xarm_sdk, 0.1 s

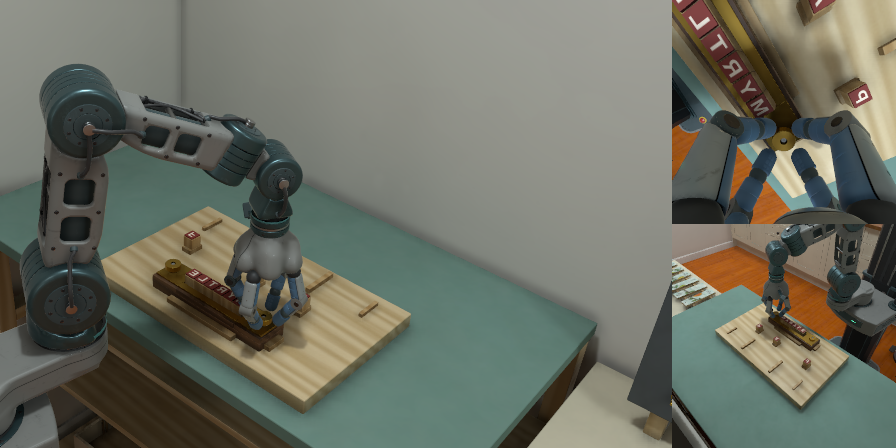R 512 -96 88, 0 0 -100, 42 -91 0, 32, tips 0 -25 158, 26 0 158, 0 26 158, -26 0 157. Camera -205 -935 956, 61 59 -53, 74 -67 10
arm.set_servo_cartesian([511.6, -96.3, 87.6, 180.0, -0.1, 24.9])
arm.set_gripper_position(171)
arm.move_thumb(0.0, -25.5, 157.7)
arm.move_index(25.5, 0.0, 157.8)
arm.move_middle(0.0, 25.7, 157.8)
arm.move_ring(-25.9, 0.0, 157.3)

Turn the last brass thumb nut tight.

arm.set_servo_cartesian([511.7, -97.4, 87.3, 179.9, -0.1, 54.6])
arm.set_gripper_position(169)
arm.move_thumb(0.0, -25.4, 157.7)
arm.move_index(25.4, 0.0, 157.8)
arm.move_middle(0.0, 25.0, 157.8)
arm.move_ring(-25.1, 0.0, 157.2)
